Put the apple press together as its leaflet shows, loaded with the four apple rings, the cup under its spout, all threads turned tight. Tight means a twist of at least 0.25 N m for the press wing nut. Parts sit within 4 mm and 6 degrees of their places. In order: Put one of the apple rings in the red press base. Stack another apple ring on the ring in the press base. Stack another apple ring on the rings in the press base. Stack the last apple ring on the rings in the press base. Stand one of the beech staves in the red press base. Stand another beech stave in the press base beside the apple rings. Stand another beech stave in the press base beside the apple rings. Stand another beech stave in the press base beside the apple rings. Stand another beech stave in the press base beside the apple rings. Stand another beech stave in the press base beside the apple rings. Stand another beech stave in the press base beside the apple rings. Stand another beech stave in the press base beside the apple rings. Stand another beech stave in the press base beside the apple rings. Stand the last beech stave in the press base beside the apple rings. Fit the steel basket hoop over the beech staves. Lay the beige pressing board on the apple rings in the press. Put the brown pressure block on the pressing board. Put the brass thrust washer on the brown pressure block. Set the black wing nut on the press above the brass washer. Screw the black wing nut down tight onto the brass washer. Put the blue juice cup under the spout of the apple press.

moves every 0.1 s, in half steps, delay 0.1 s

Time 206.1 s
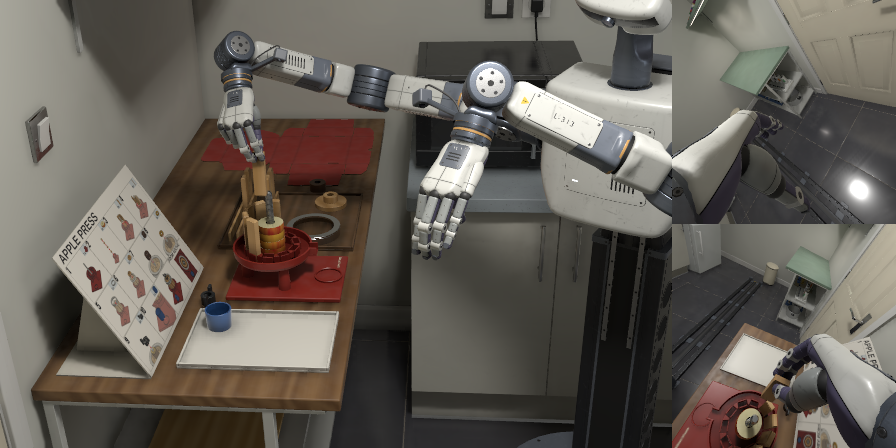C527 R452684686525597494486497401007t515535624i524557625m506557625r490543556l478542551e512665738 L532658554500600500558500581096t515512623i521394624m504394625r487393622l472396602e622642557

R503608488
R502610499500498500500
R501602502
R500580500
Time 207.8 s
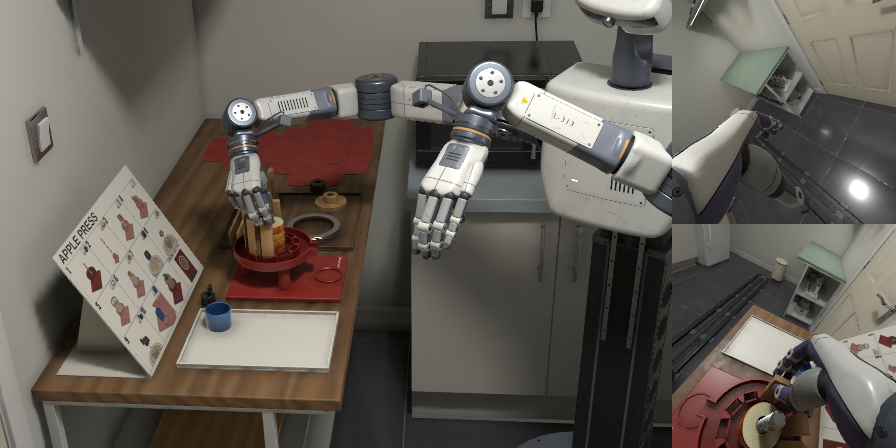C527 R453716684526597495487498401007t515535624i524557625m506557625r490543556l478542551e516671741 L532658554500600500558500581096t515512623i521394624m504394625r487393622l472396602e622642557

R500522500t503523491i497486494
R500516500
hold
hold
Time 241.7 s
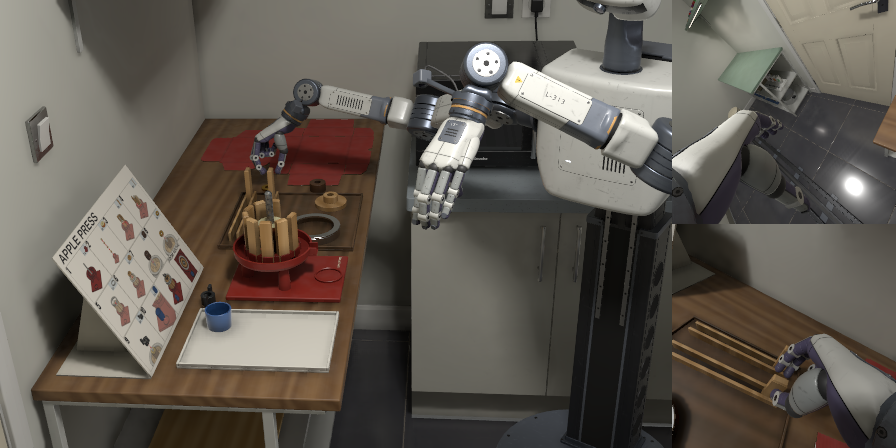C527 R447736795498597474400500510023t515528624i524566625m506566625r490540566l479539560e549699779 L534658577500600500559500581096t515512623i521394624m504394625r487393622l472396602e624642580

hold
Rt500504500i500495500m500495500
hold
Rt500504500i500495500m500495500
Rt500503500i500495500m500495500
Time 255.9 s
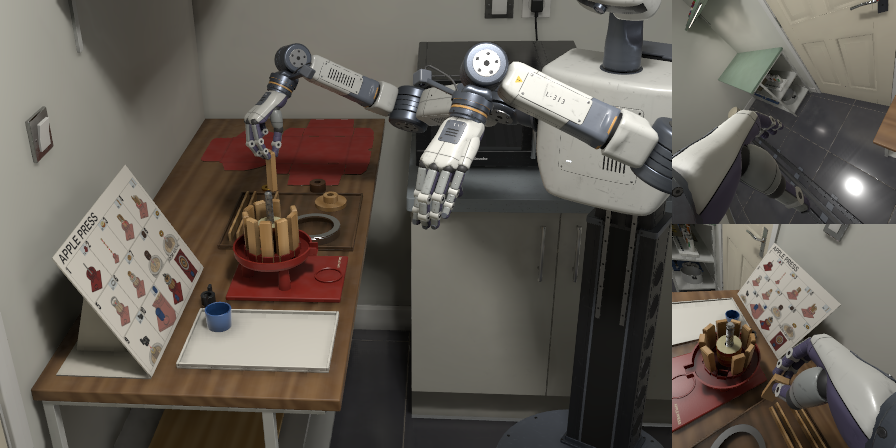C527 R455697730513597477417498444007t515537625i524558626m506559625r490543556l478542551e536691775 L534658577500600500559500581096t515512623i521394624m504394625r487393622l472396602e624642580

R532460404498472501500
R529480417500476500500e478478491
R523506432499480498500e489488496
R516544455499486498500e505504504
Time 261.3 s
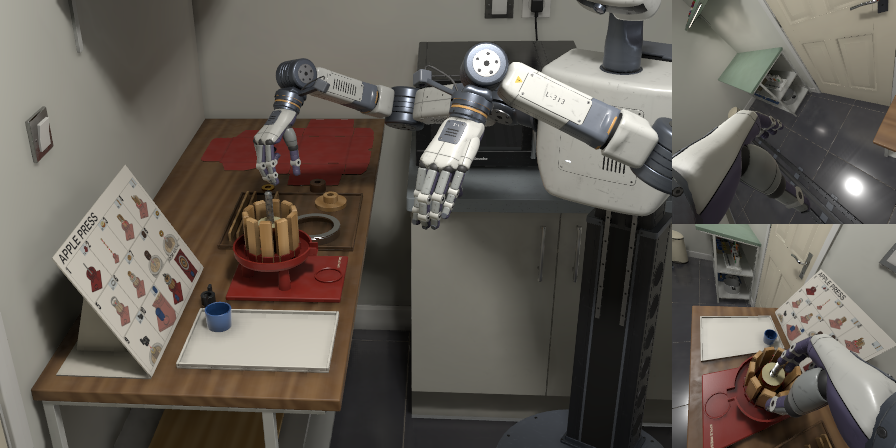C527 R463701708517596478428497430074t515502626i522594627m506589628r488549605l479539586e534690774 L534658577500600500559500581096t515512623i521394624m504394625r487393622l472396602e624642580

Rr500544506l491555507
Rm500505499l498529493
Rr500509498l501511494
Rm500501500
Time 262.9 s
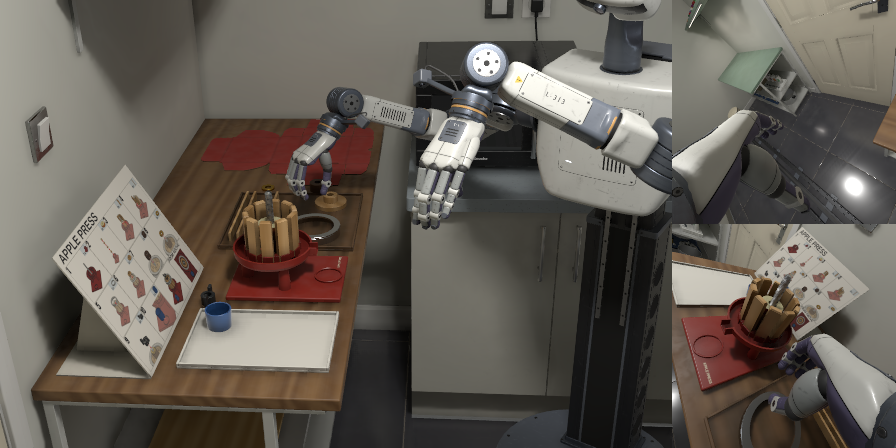C527 R480729739498599487415491449036t515521624i521571625m504571625r487572622l473573609e574710781 L534658577500600500559500581096t515512623i521394624m504394625r487393622l472396602e624642580

R543574575509518511500t501509499i500496500m500498500
R539568571509516511500t500502500i500499500m500499500
R534558560507514510500t501510498i500495499m500496499
R523544543505510506500t500497500i500502500m500500501
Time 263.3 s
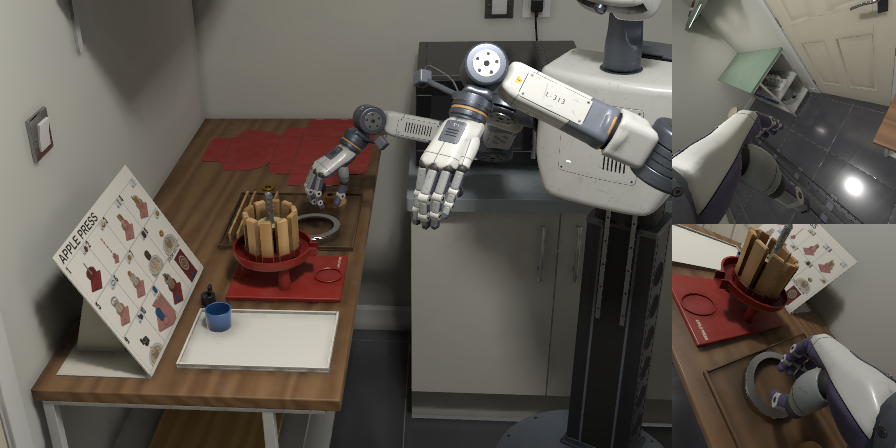C527 R487742753489599493410487458028t515526624i521568625m504570625r487571622l473573609e592716777 L534658577500600500559500581096t515512623i521394624m504394625r487393622l472396602e624642580

R514530525m500501500
R505514509501502502500
R500504503t500498501
hold
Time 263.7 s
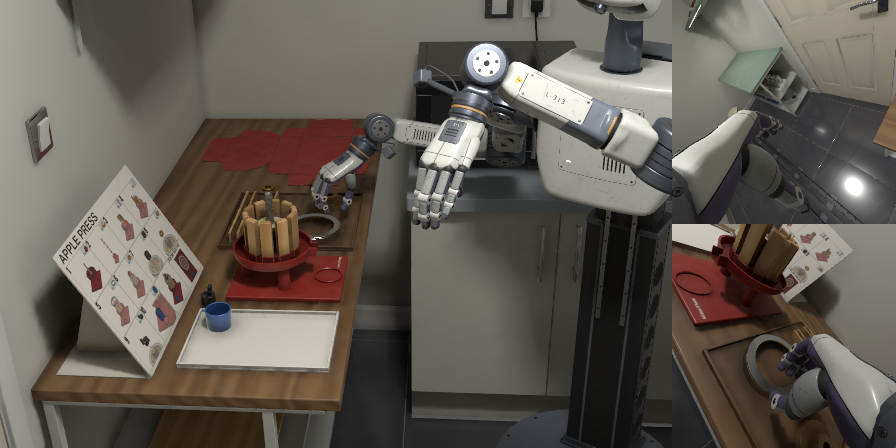C527 R489746757487599494409486460032t515523624i521570625m504570625r487571622l473573609e596717775 L534658577500600500559500581096t515512623i521394624m504394625r487393622l472396602e624642580

hold
R500514500
R500528500
R500540500
R500542500
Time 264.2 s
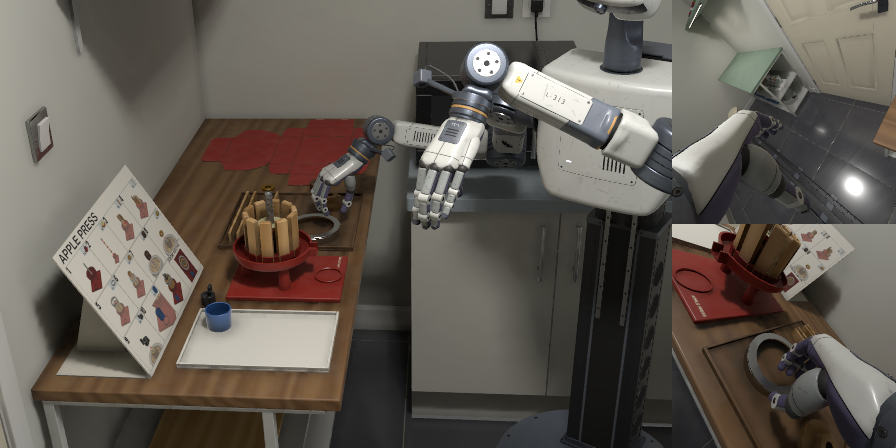C527 R489750757487599495409486460032t515524625i521570625m504570625r487571622l473573609e596718774 L534658577500600500559500581096t515512623i521394624m504394625r487393622l472396602e624642580

R500536500
R500526500
R500512500
hold
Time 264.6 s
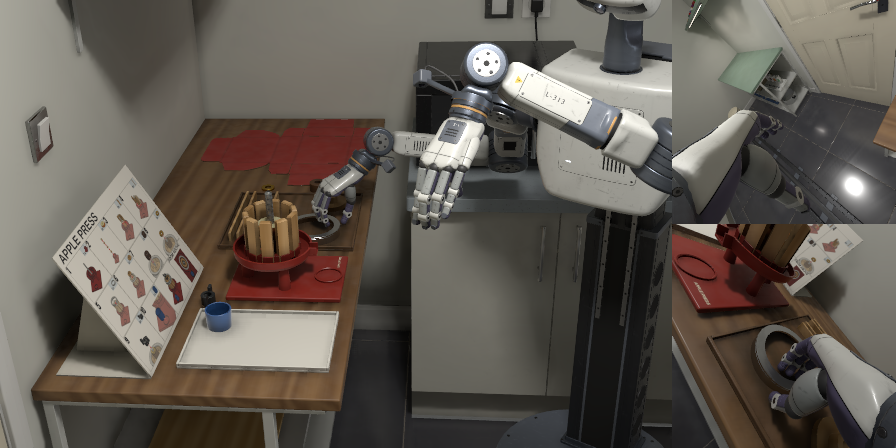C527 R488756757487599494409486460032t515524625i521570625m504570625r487571622l473573609e597720773 L534658577500600500559500581096t515512623i521394624m504394625r487393622l472396602e624642580

hold
Rt500506500i500496500m500496500r500495500l500496500
hold
Ri500496500m500496500r500495500l500496500
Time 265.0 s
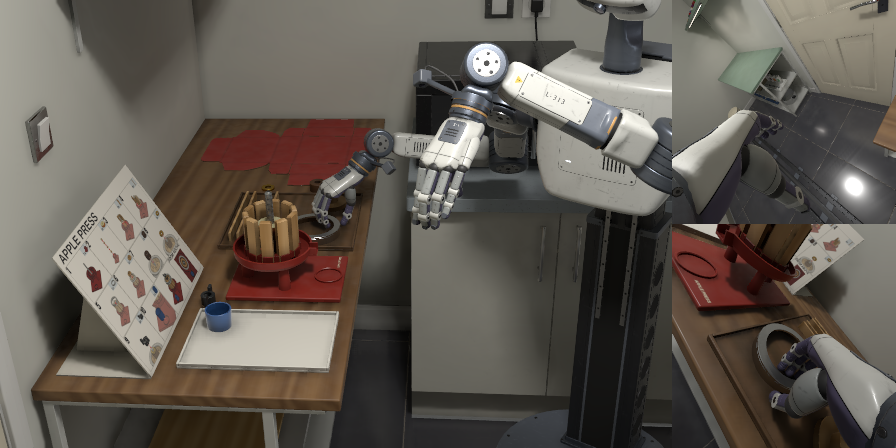C527 R489756757487599494409486460025t515528625i521568625m504568625r487569622l473570609e597720773 L534658577500600500559500581096t515512623i521394624m504394625r487393622l472396602e624642580

Rt500505500i500496500m500496500r500501500l500495500
Rt500504500i500496500m500496500l500495500
Rt500504500i500496500m500496500l500495500
Rt500505500i500496500m500495500l500494500
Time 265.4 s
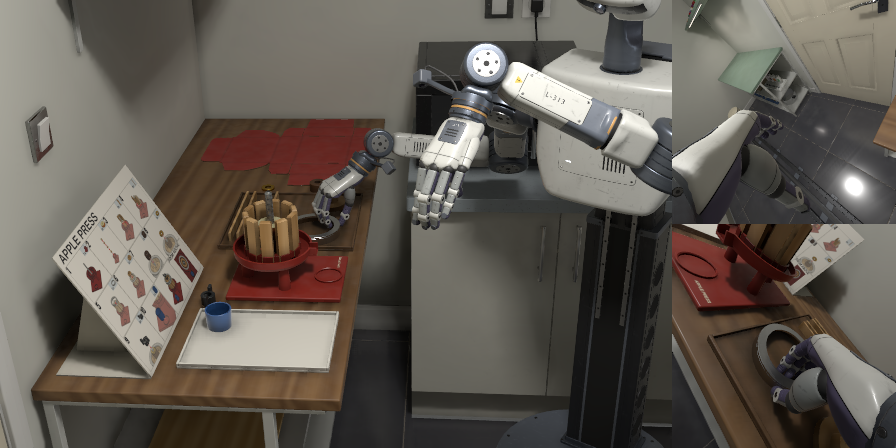C527 R489756757487599494409486460016t515532625i521563625m504563625r487570622l472565609e597720773 L534658577500600500559500581096t515512623i521394624m504394625r487393622l472396602e624642580

Rt500505500i500496500m500496500l500494500
Rt500500499i500496500m500495500l500494500
Rt500499499i500495500m500501500l500494500
Rt500504499i500499500m500499500r500499500l500498500
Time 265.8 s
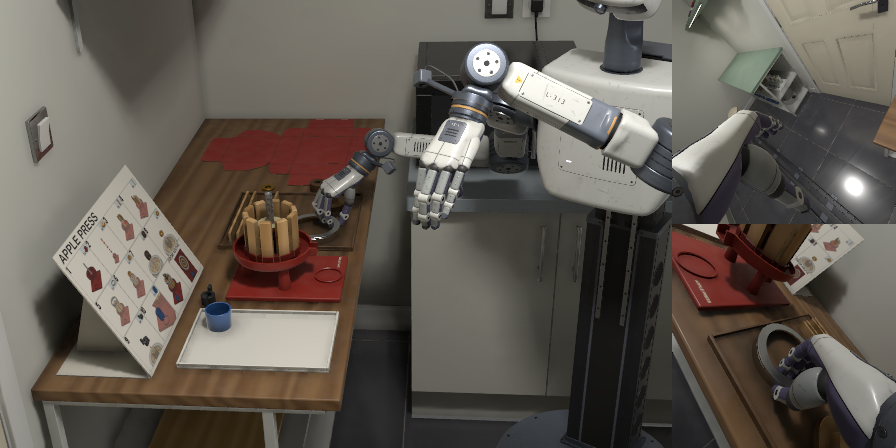C527 R489756757487599494409486460012t515533624i521559626m504560626r487570622l472557610e597720773 L534658577500600500559500581096t515512623i521394624m504394625r487393622l472396602e624642580

Rt501513497i500497499m500498499r500498499
Rt502521494i500493497m500495498r500497499
Rt502524491i499490496m500494497r501496499
Ri499489496
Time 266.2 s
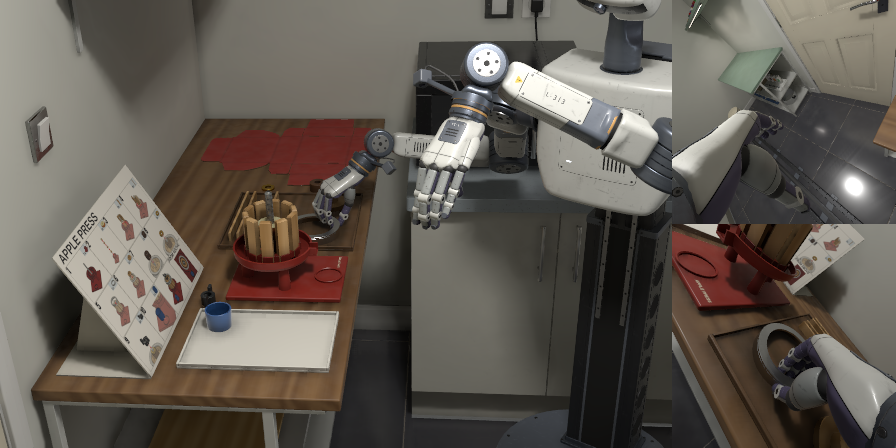C527 R489756757487599495409486460008t516537624i521559625m504560625r487570622l472557609e597720773 L534658577500600500559500581096t515512623i521394624m504394625r487393622l472396602e624642580

Ri499488495m501493497l500499500
Rr500496499
Rt501520492
hold
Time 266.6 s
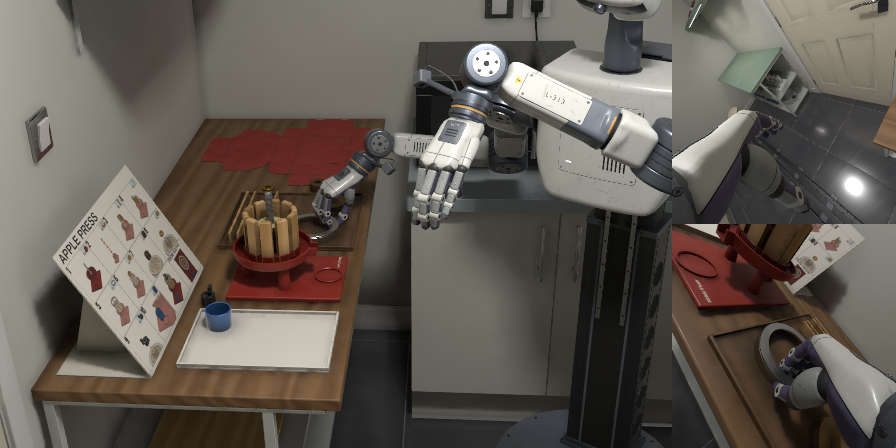C527 R489756757487599495409486460007t516537624i520559625m505559625r488569622l472556609e597720773 L534658577500600500559500581096t515512623i521394624m504394625r487393622l472396602e624642580

hold
R500476500
R500450500
R500414500
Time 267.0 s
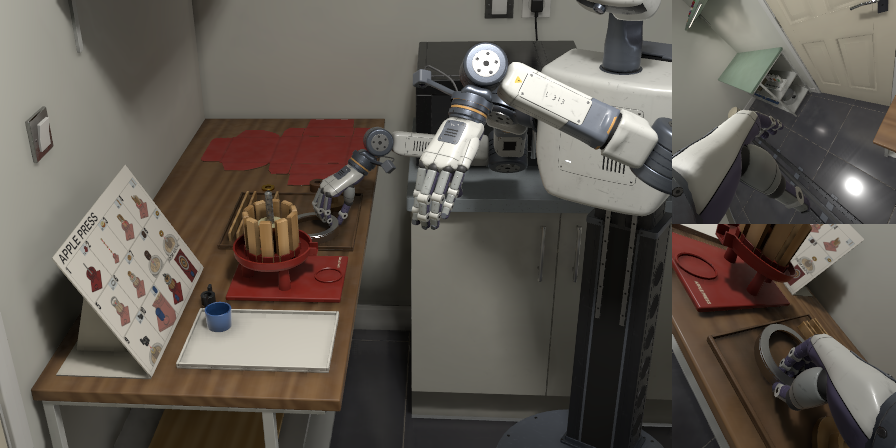C527 R489752757488599495409487460008t516538624i520561625m505559625r488569621l472556609e596719774 L534658577500600500559500581096t515512623i521394624m504394625r487393622l472396602e624642580

R499394496e484472528
R497380490e468488514
R494378482500500500500e454490513
R488382469i500485495l501500500
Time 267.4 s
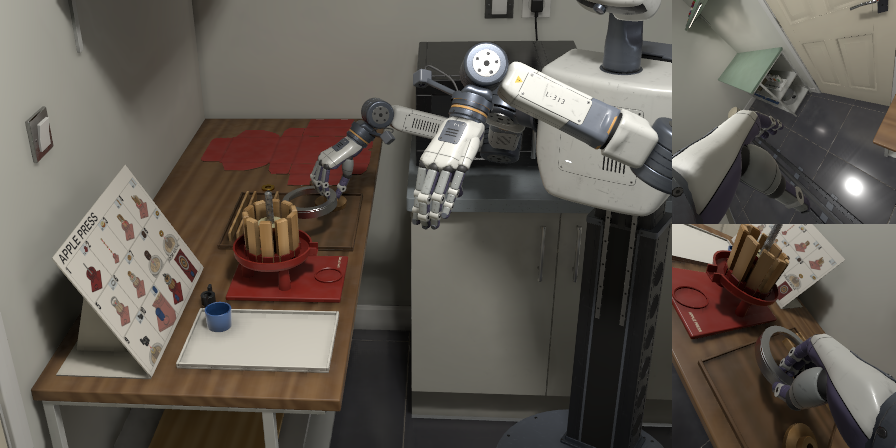C527 R488731755488599495409487460008t516538624i520561625m505559625r488569621l472556609e591715778 L534658577500600500559500581096t515512623i521394624m504394625r487393622l472396602e624642580

R482388453
R476400440500500500500e412488507
R472406428e398490498
R466418417502500499500
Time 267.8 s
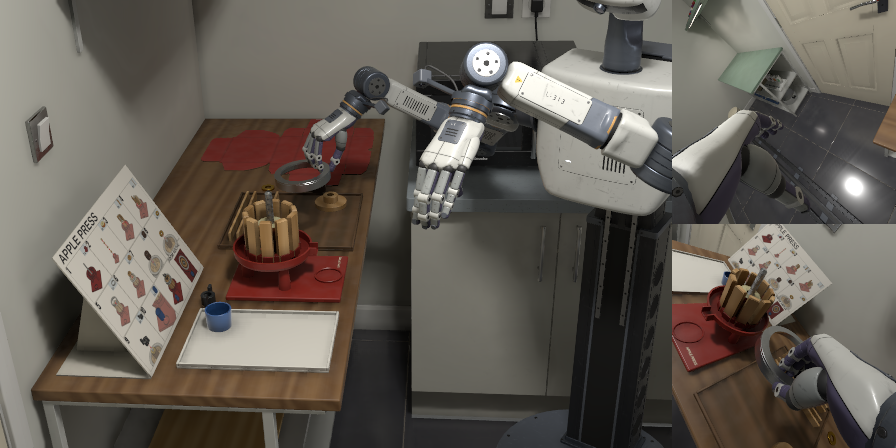C527 R484711744489599495409488460008t516538624i521561626m505559625r488569621l473556609e575711780 L534658577500600500559500581096t515512623i521394624m504394625r487393622l472396602e624642580

R465430408
R461440401500500497500
R461444397t500519493
R459450395500500500500
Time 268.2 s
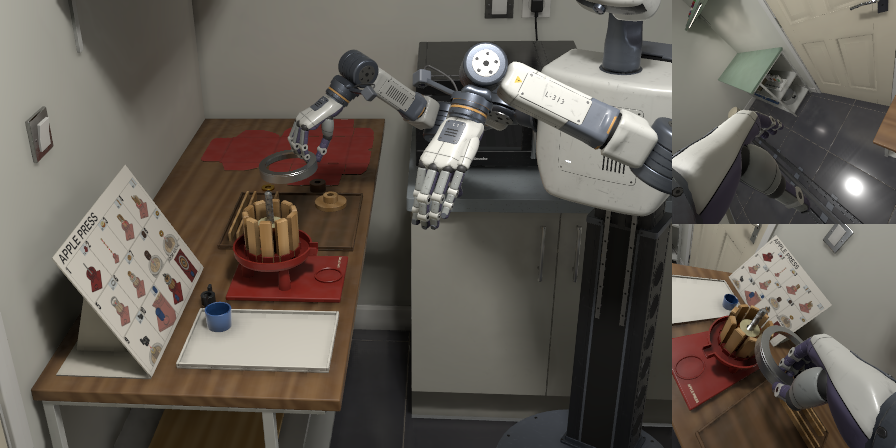C527 R477699726491600496409490460008t516538624i521561626m505559625r488569621l473556609e554702780 L534658577500600500559500581096t515512623i521394624m504394625r487393622l472396602e624642580

R461458397500500500500
R465480408500500500500
R471506424500500500500e448456485
R480540447e479474496
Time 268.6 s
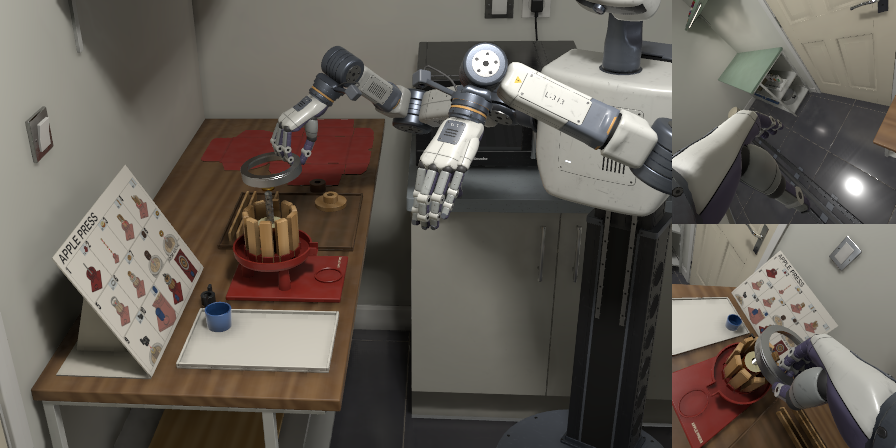C527 R469695707492600497409492460008t516538624i521560626m505559625r488569621l473556609e537691776 L534658577500600500559500581096t515512623i521394624m504394625r487393622l472396602e624642580

R487562467e501496502
R495562486
R499546496
R503522500
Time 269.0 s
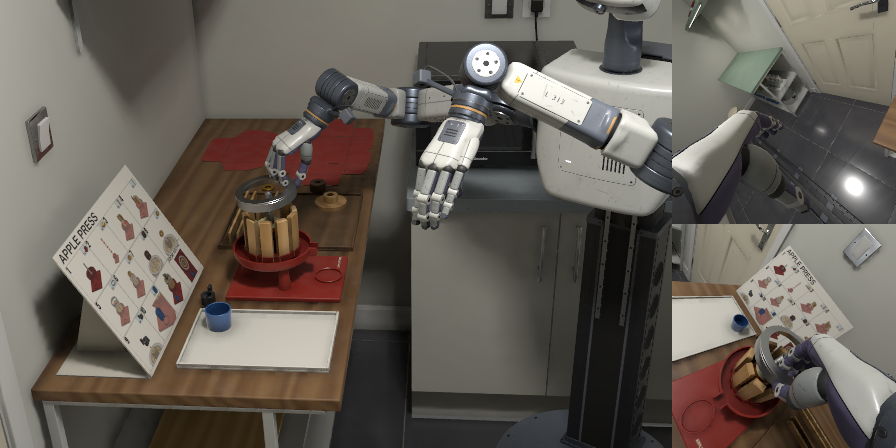C527 R467706703492600497409492460008t516538624i521560626m505559625r488569621l473556609e538691777 L534658577500600500559500581096t515512623i521394624m504394625r487393622l472396602e624642580

R503508500
hold
hold
hold
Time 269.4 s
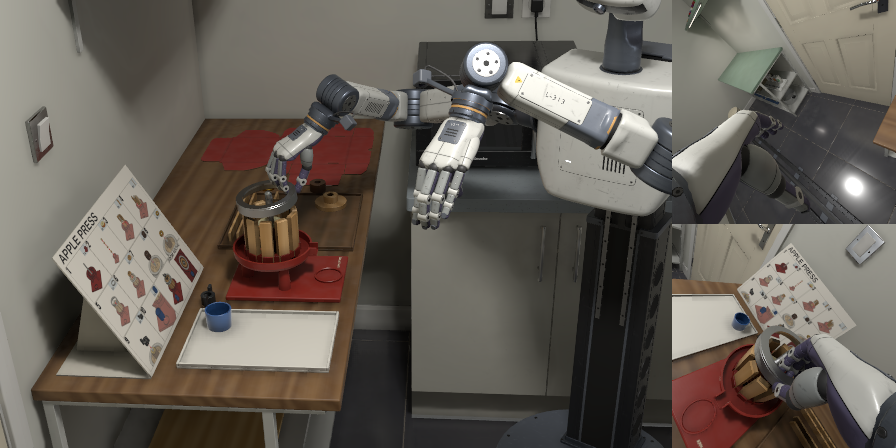C527 R468707703492600497409492460008t516538624i521560626m505559625r488569621l473556609e539692777 L534658577500600500559500581096t515512623i521394624m504394625r487393622l472396602e624642580

R503508498501500502500
R505518496
R506524498
R504520499500500503500
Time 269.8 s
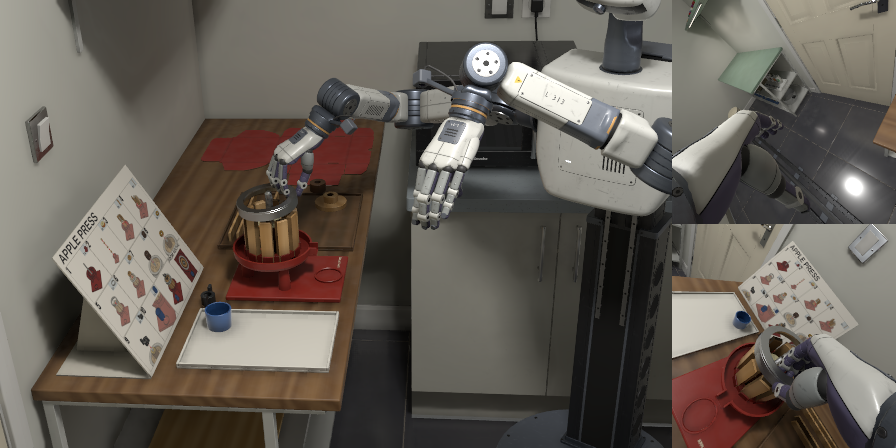C527 R468710702492600498409492460008t516538624i521560626m505559625r488569621l473556609e540693777 L534658577500600500559500581096t515512623i521394624m504394625r487393622l472396602e624642580

R503516500
R503514500
R501514502t500518493i499485494
R501512502
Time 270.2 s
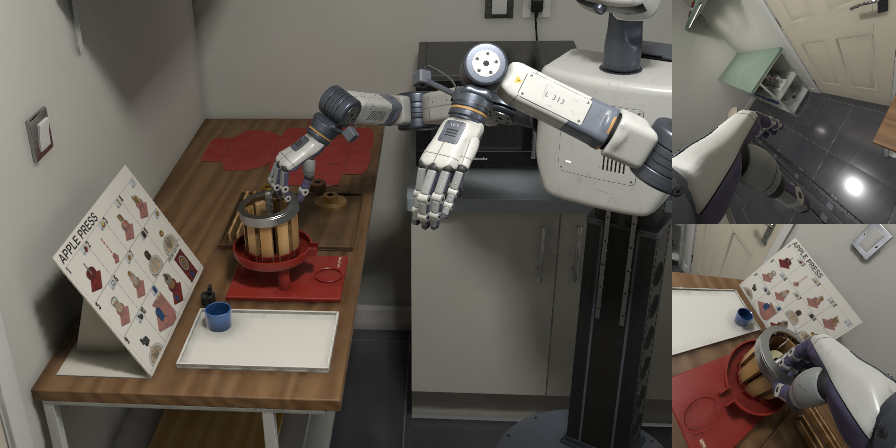C527 R468714703492600498409491460008t516538624i521560626m505559625r488569621l473556609e541694778 L534658577500600500559500581096t515512623i521394624m504394625r487393622l472396602e624642580

R500508500
hold
R502498499
hold
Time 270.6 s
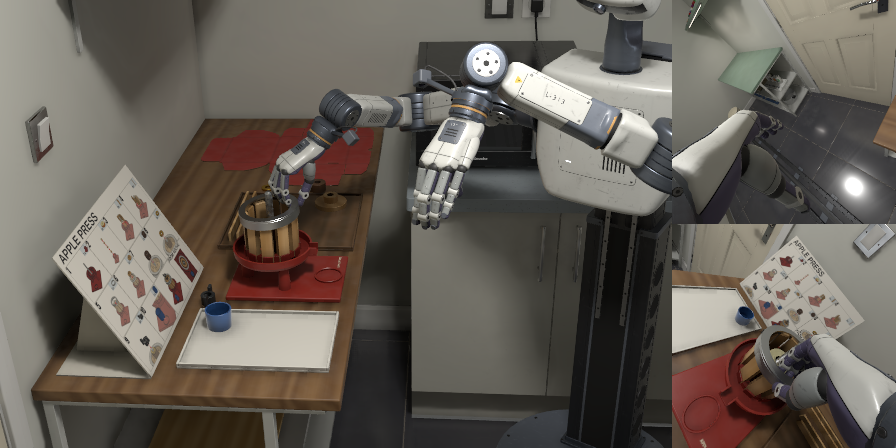C527 R468715703491600498409491460008t516537624i521560625m505559625r488569621l473556609e542694778 L534658577500600500559500581096t515512623i521394624m504394625r487393622l472396602e624642580

hold
R500500500500500500500t500509497i499492497m500497498r500499500
Rt500501500i500499500m500499500r500499500
Rt500498500i500502500m500502500r500502500l500502500
Rt500496500i500504500m500504500r500504500l499504500
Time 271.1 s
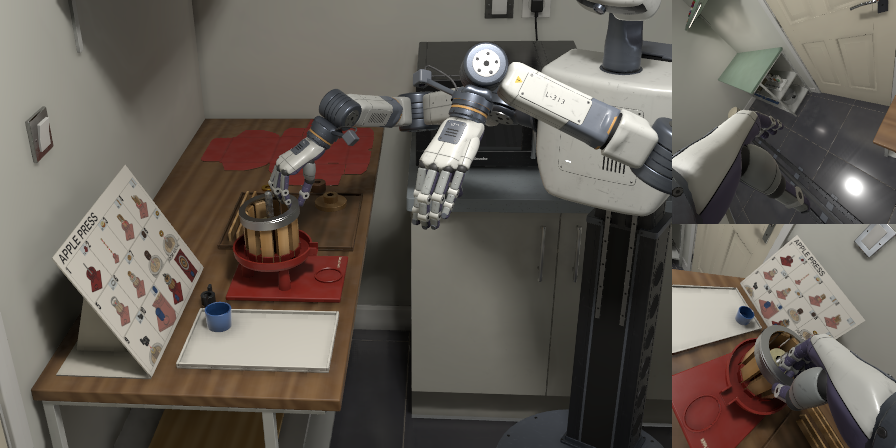C527 R469715702492600498409492460011t516536625i521562626m505560626r488569622l473556609e541694778 L534658577500600500559500581096t515512623i521394624m504394625r487393622l472396602e624642580

Rt500489499i500510499m500510499r500507500l500513500
Rt499487499i500511499m500511499r500509500
Rt499490500i500506500m500507500r500503500l501509500
Rt499496500i500501500r500497500l500506500
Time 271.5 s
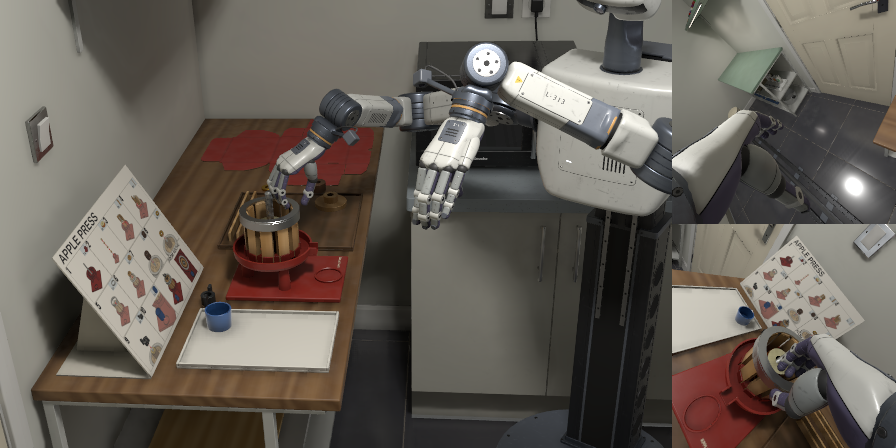C527 R469715703491600497409491460033t515524624i521572625m505570625r488578622l473569609e542694778 L534658577500600500559500581096t515512623i521394624m504394625r487393622l472396602e624642580

Rt500500501i500498501m499501501r500493500
hold
Ri500499500
hold
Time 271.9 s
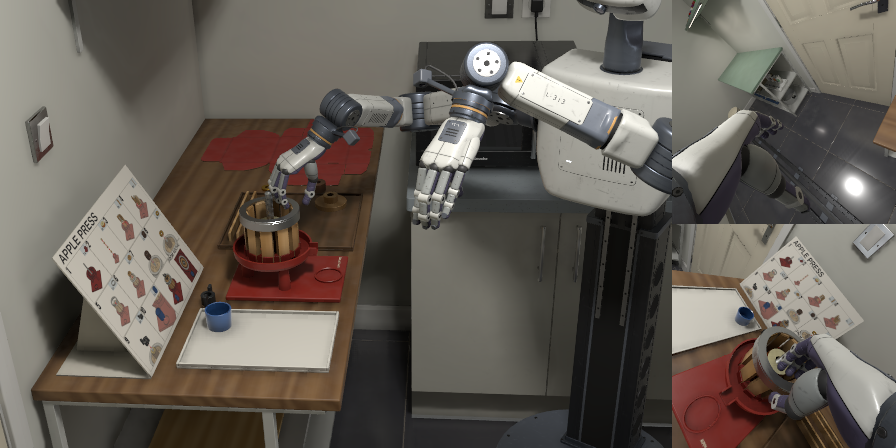C527 R469715703491600497409491460032t515523625i521570625m504570626r488571622l472572610e542694778 L534658577500600500559500581096t515512623i521394624m504394625r487393622l472396602e624642580

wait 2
R500494500m500500499
R500480500
R499462498
R500450500e482480496
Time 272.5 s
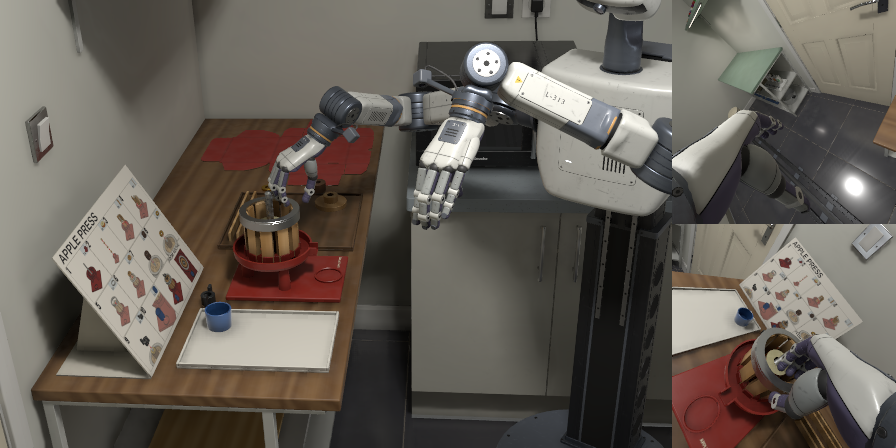C527 R469712702491600497409491460032t515523625i521570625m504570625r488571622l472572610e541694777 L534658577500600500559500581096t515512623i521394624m504394625r487393622l472396602e624642580

R500448500
R501458502
R500472500
hold
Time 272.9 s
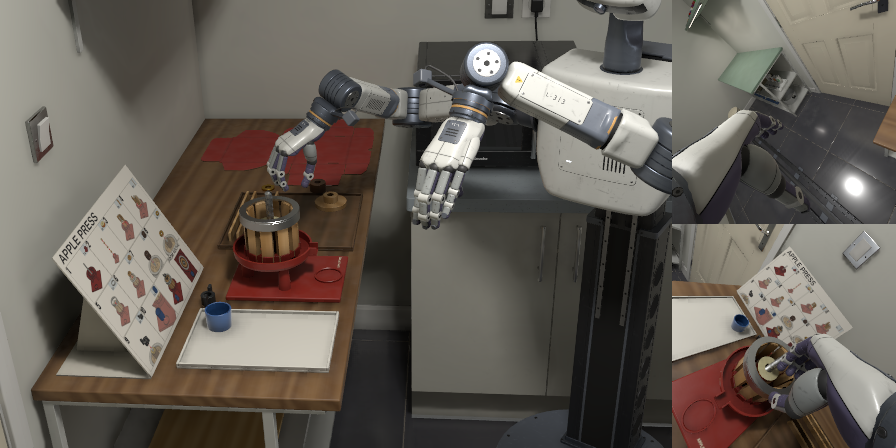C527 R469703703491600497409491460032t515523625i521570625m504570625r488571622l472572610e538691777 L534658577500600500559500581096t515512623i521394624m504394625r487393622l472396602e624642580

hold
R500500500
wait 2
Rt500497501i500505502m500502501r500499500
Rt500486501i501517502m501511502r500487493l501494498
Rt500474500i502525501m502524502r502472475l505476488
